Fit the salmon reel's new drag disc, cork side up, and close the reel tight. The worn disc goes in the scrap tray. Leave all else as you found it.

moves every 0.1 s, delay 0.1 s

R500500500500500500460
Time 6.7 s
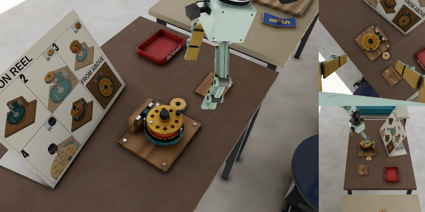C550 R525641391483598493484504599176e618470404

R497500499500498499460
R491501497501495499460
R482502494502491497460
R475503491503488496460
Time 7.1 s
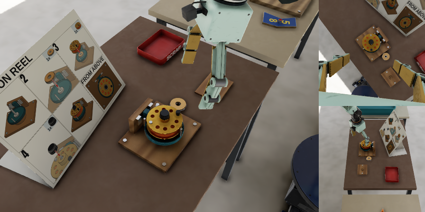C550 R523641390485599494480503598155e616471404

R471504490504485496460
R470506489504484496460
R470509489504485495460
R472513490503486495460
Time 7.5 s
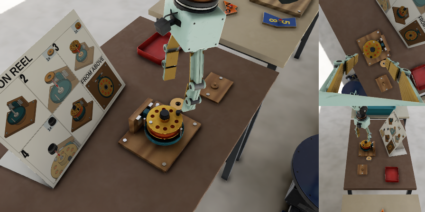C550 R509643385495600497457500590093e604483400

R480514492503488496460
R489512496502491498465
R496509498501495499500
hold
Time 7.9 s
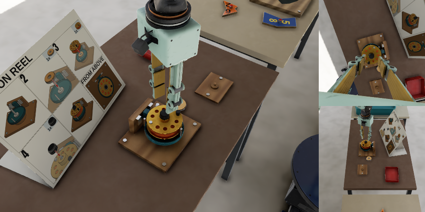C550 R503648383500600500445500584044e597491397

hold
R500499500
hold
R500505499
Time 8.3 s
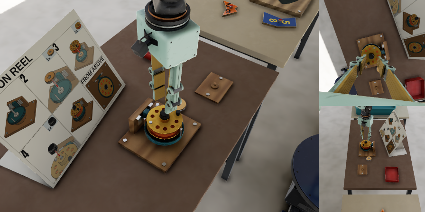C550 R503648383500600500445500583044e596492397

R501511498
R500518498
R500520499
R500518500
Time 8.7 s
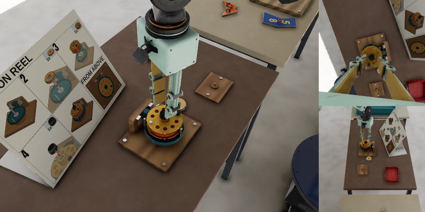C550 R503654383500600500445500583044e594494396

R500515500500500501500
R500509500
R500504500
hold
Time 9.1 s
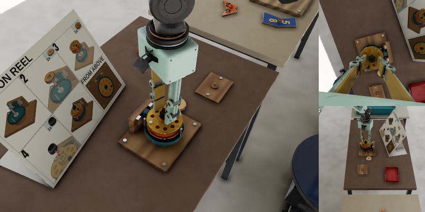C550 R503659383500600500445500583044e592497396

R500500500500500500460
R500499500500500500460
R500500500500500500460
R500500500500500500464
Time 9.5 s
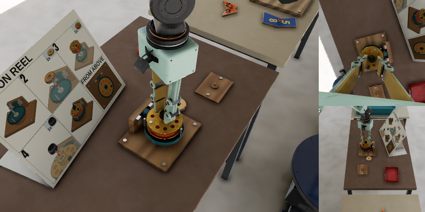C550 R503659383500600500445500583029e592497396

hold
hold
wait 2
R499500500500483500500
R499500500500466500500
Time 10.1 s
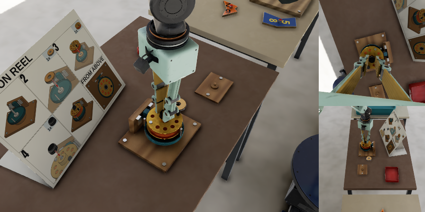C550 R504659382500600500445500583024e592497396

R499500500500458500500
R499500500500458500500
R499499500500458500500
R500499500500458500500
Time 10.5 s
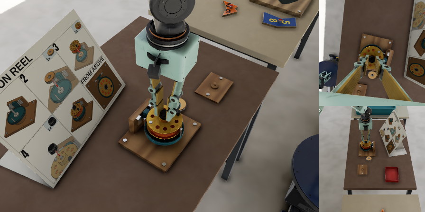C550 R503659382500600500410500544024e592497396

R500499500500458500500
R500499500500458500500
R499499500500459500500
R500499500501459501500
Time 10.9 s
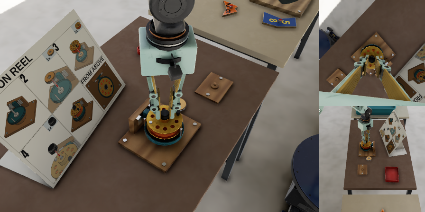C550 R503659382500600500401500484024e592497396

R500499500500459501500
R500499500500459500500
R499499500500459499500
R500499500500458501500
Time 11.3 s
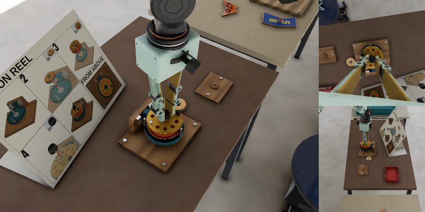C550 R503659382500600500428500431024e592497396

R500498500500458501500
R500498500501459500500
R500498500501459500500
R500498500500459501500
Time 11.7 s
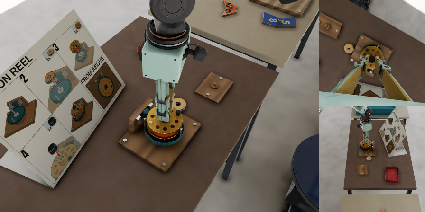C550 R503659382500600500481500402024e592497396

R500499500500459500500
R499499500501459500500
R500499500501458500500
R500499500500458501500
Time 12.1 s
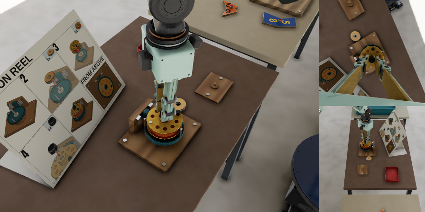C550 R503659382500600500540500408024e592497396

R500499500500459500500
R500499500500459500500
R500499500501459500500
R500499500500459501500
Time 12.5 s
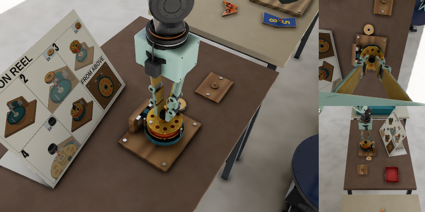C550 R503659382500600500589500454024e592497396

R500499500500459500500
R500499500500459500500
R500499500501459501500
R500499500500459501500
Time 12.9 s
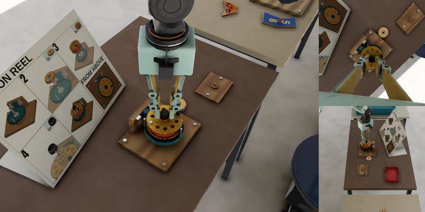C550 R503659382500600500599500513024e592497396

R499499500500459500500
R499499500500459500500
R500499500500458501500
R500499500500458501500
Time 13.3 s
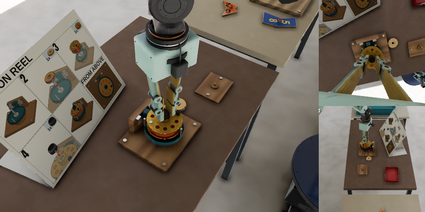C550 R503659382500600500579500561024e592497396

R499499500500459500500
R499499500500459500500
R499499500500459501500
R499499500500469501500
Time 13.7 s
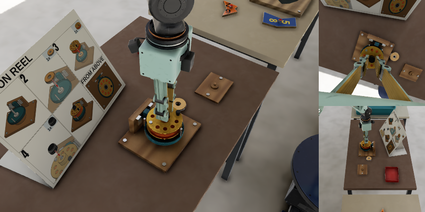C550 R503659382500600500530500595024e592497396

R499499500500486500500
R499499500500497500500
hold
R499499500500500501514
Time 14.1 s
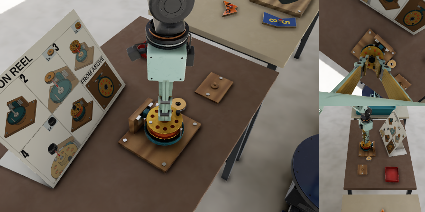C550 R504659382500600500502500600024e592497396

hold
R500499500500501500500
hold
hold
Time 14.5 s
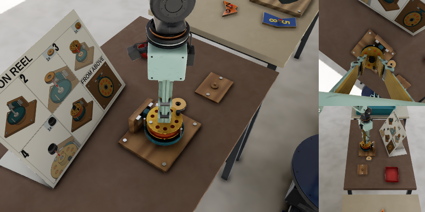C550 R503658382499600500502500600038e592497396

R500500500500511500500
R500501500500527500500
R500501500500538500500
R500500500500541500500
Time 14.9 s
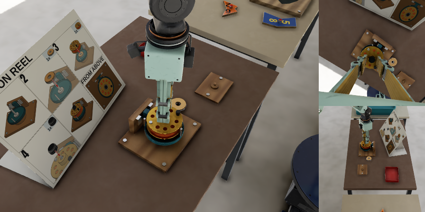C550 R503659382500600500527500596038e592497396

R500500500500541500500
R500500500500541500500
R500501500500542500500
R500500500500542500500
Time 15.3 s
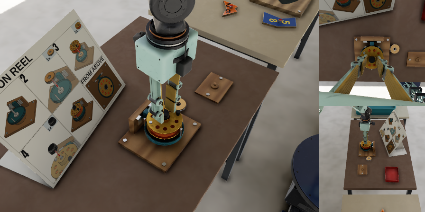C550 R503659382500600500572500569038e592497396

R500500500500541500500
R500500500500541500500
R500500500500541500500
R500500500500541500500
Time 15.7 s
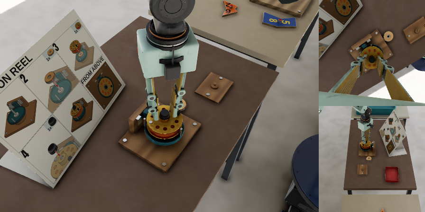C550 R503659382500600500600500508038e592497396

R500500500500541500500
R500500500500541500500
R500500500500541500500
R500500500500542500500
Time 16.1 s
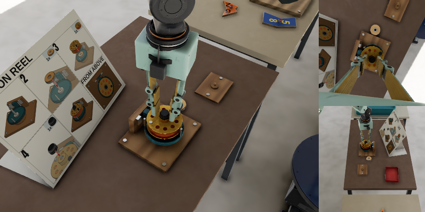C550 R503659383500600500590500456038e592497396

R500500500500541500500
R500500500500541500500
R500500500500541500500
R500500500499541500500
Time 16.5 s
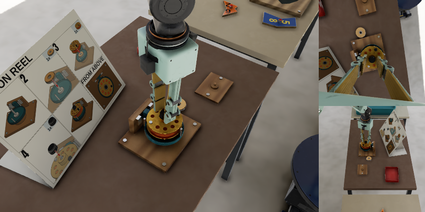C550 R503659383500600500549500413038e592497396

R500500500499541500500
R500500500500541500500
R500500500500541500500
R500500500500541500500
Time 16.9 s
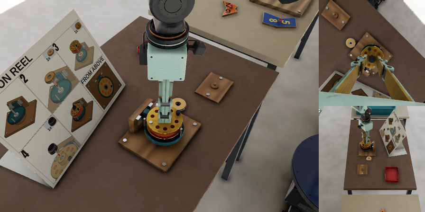C550 R503659383500600500490500400038e592497396

R500500500500541500500
R500500500500541500500
R500500500500541500500
R500500500500541500500
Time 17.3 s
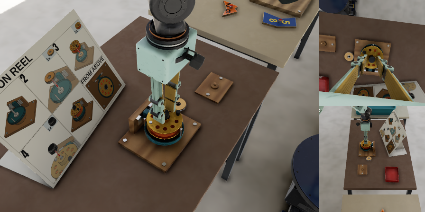C550 R503659382500600500435500424038e592497396

R500500500500542500500
R500500500500541500500
R500500500500541500500
R500500500500541500500
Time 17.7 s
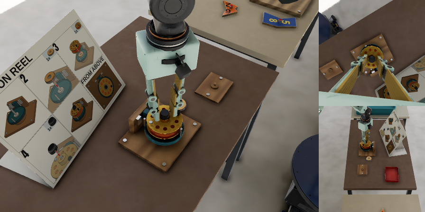C550 R503659383500600500403500474038e592497396

R500500500500541500500
R500500500500541500500
R500500500500542500500
R500500500500542500500
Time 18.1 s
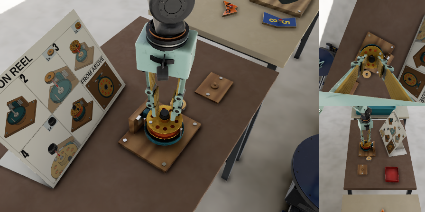C550 R503659383500600500406500534038e592497396

R500500500500541501500
R500500500500541501500
R500500500499541500500
R500500500499532500500
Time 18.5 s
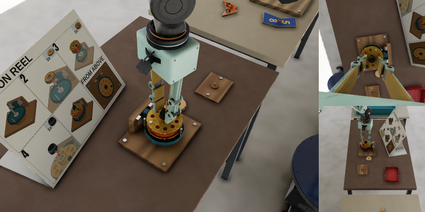C550 R503659383499600500442499582038e592497396

R500500500500516500500
hold
hold
hold
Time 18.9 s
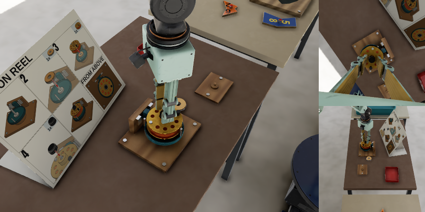C550 R503659383499600500469500595038e592497396

R500500500500500500462
hold
hold
hold
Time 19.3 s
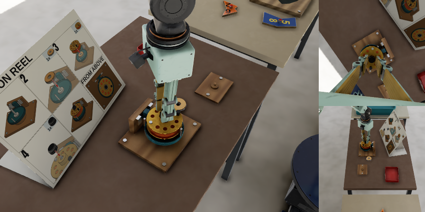C550 R503659382500600500469500595026e592497396

hold
hold
R500500500500491500500
R500500500500475500500
